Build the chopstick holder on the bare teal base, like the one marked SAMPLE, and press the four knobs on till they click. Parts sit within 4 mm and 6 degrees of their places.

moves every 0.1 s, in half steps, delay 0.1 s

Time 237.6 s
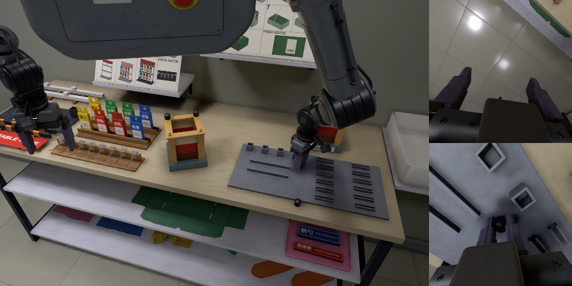C538 R577691460500600500573500568020e570583392 L388630411500600500599500512094e326522388

R470462503
R443456505
R419456505e463512475
R404458508e454516479
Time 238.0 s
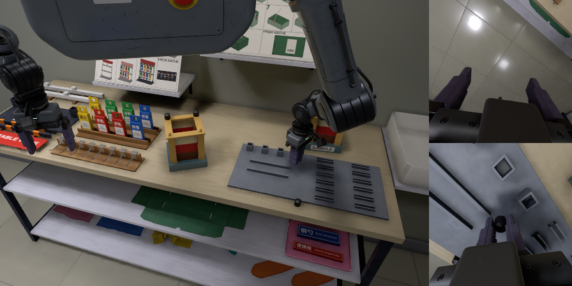C538 R565681461500600500573500568020e565585386 L389630411500600500599500512094e326522388

R404458508
R405456508
R406456506
R404458508
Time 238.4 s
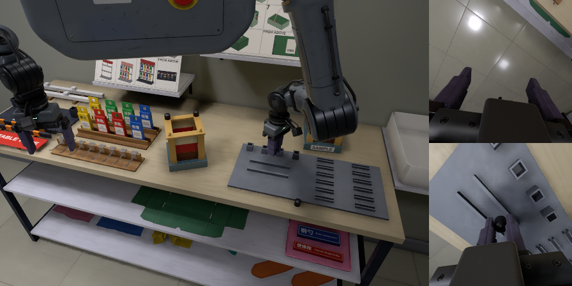C538 R547673462500600500573500568020e555588384 L388630411500600500599500512094e326522388

R405458508
R405458508
R405456508
R405456508
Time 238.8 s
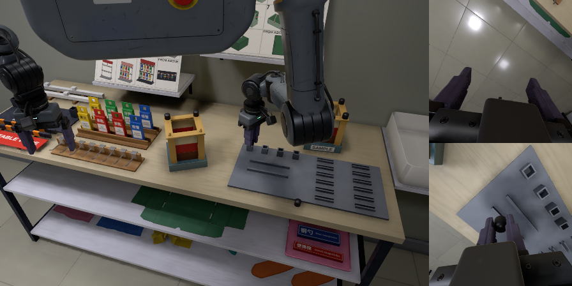C538 R523662464500600500573500568020e543590384 L388630411500600500599500512094e326522388

R405458508
R406458506
R405456508
R405456508
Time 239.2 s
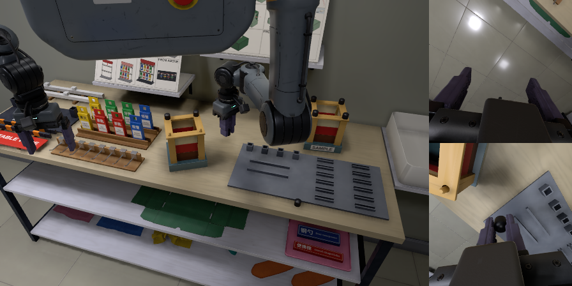C538 R504654466500600500573500568020e533591387 L388630411500600500599500512094e326522388

R412462507
R435486505
R462510503
R485514501
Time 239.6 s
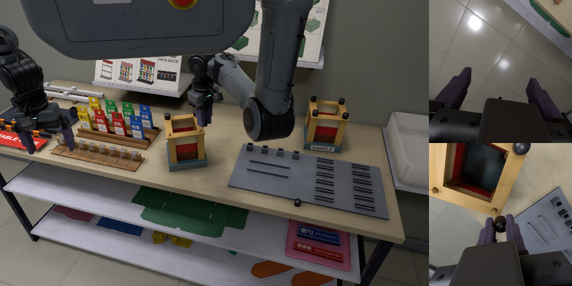C538 R488648467500600500573500568020e530592393 L388630411500600500599500512094e326522388

hold
hold
hold
R500506500
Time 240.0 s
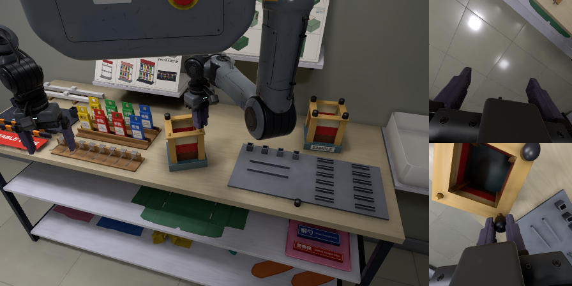C538 R487649467500600500573500568020e530592393 L388630411500600500599500512094e326522388

R498512500
R500512500
R500510500
R498508500
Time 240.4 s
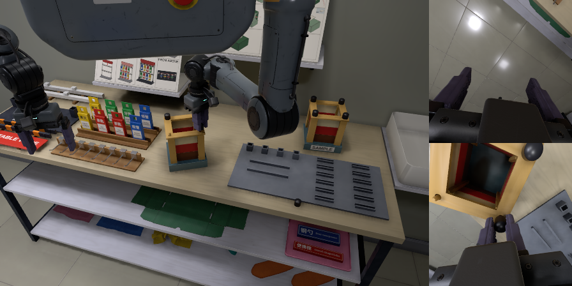C538 R486652467500600500573500568020e532592394 L388630411500600500599500512094e326522388

hold
hold
hold
R500508500
R502518499
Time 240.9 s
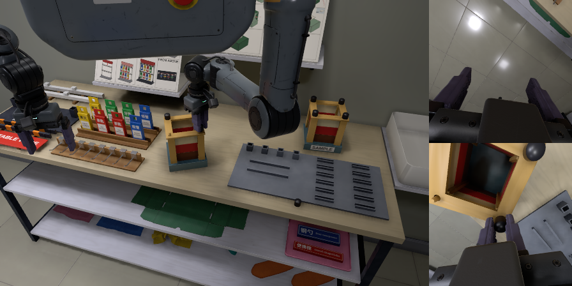C538 R486653467500600500573500568020e533592395 L388630411500600500599500512094e326522388

R503518497
R503516495
R503520495
R504524493
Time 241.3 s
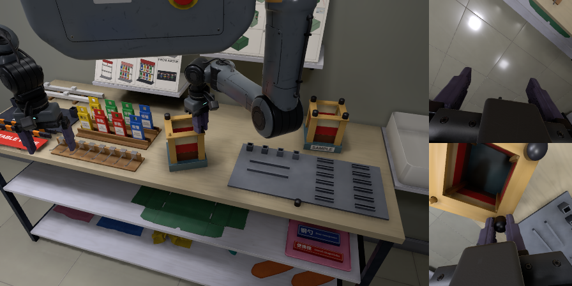C538 R486654467499600500573500568020e534592395 L388630411500600500599500512094e326522388

R504524491
R504520493
R501506496
R500496498
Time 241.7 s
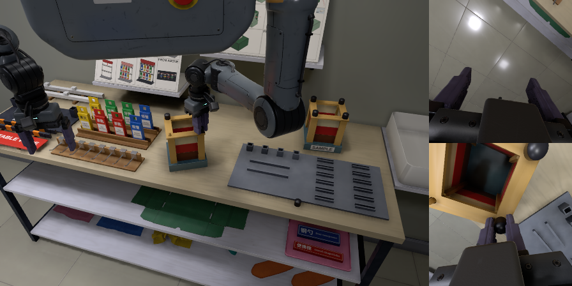C538 R486655467499600501573500568020e535593395 L388631411500600500599500512094e326522388

R500494500
hold
hold
R500496500500500500514
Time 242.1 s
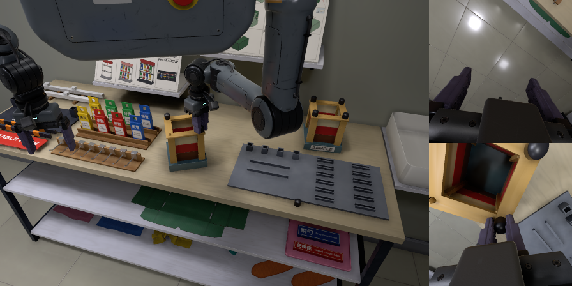C538 R486654467500600500573500568020e534593395 L388630411500600500599500512094e326522388

hold
R500498500
hold
hold
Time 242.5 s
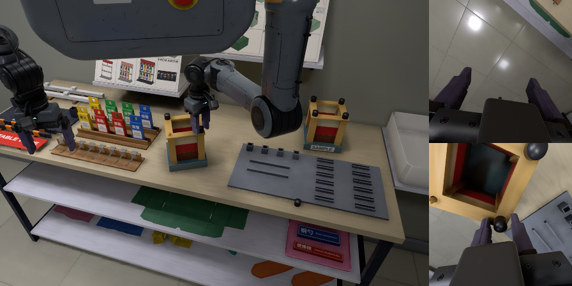C538 R486654467500600500573500568034e534592395 L388630411500600500599500512094e326522388

hold
R500476500500500500503
R505454497500502500500
R525460481500510500500
R552480465500520500500
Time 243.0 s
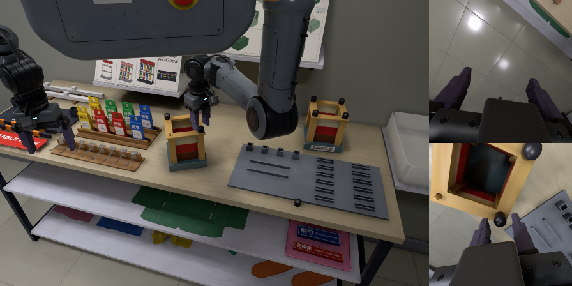C538 R489647466499600500575500566037e529592389 L388630411500600500599500512094e326522388

R570508455500526500500
R577532453500528498500
R580542451500528498500
R580542451500530500500
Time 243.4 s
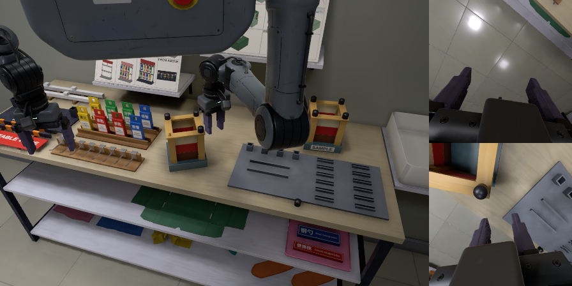C538 R503651457500600500586500551037e540589376 L388630411500600500599500512094e326522388

R576542450500530500500
R576542450500528500500
R580542451500528500500e552470457
R578540451500530500500e545468459
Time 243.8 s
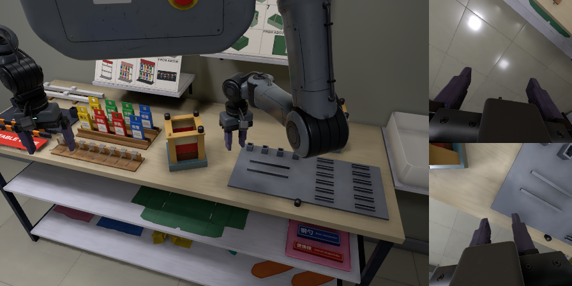C538 R520660446500600500595500531037e552582366 L388630411500600500599500512094e326522388

R578540451500530500500e538466460
R578542449500528500500
R578542449500528500500
R578542451500530500500
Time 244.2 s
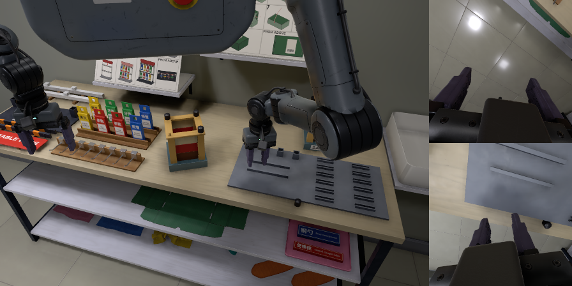C538 R537669434500600500600500509037e558575357 L388630411500600500599500512094e326522388

R578540451500530500500
R578540451500528500500
R576540450500528500500
R573540454500528500500
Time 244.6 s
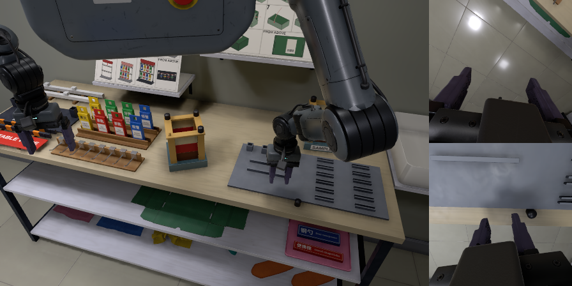C538 R555679423499600500599501486037e558572352 L388630411500600500599500512094e326522388

R558532463500522498500
R542522473500516498500
R522510485500508500500
hold
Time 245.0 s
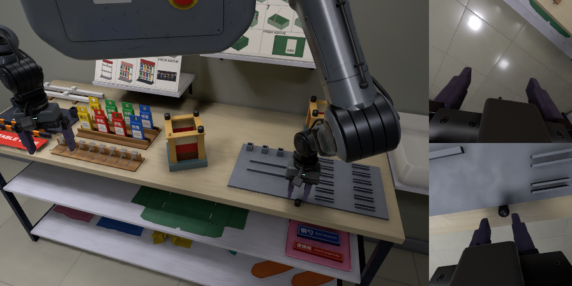C538 R566685416500600500596501471037e558571350 L388630411500600500599500512094e326522388

R500500500
hold
R500504500
R500518502
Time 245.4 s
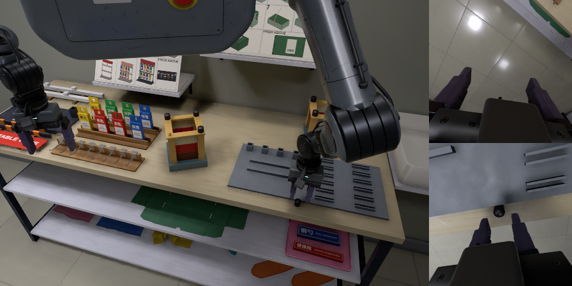C538 R567685416500600500596500471037e558571351 L388630411500600500599500512094e326522388

R498534501
R498540501
R498536500
R500522500
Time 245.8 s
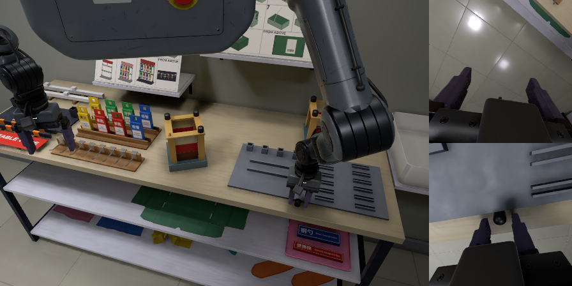C538 R566693416500600500596500471037e558574355 L388630411500600500599500512094e326522388

hold
R500500500
hold
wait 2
R500500500500500500463
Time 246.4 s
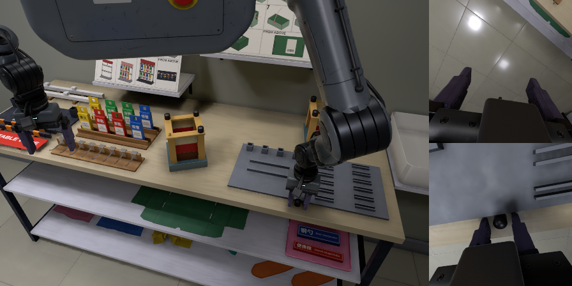C538 R566694416500600500596500471037e558574355 L388630411500600500599500512094e326522388

hold
hold
hold
hold
hold
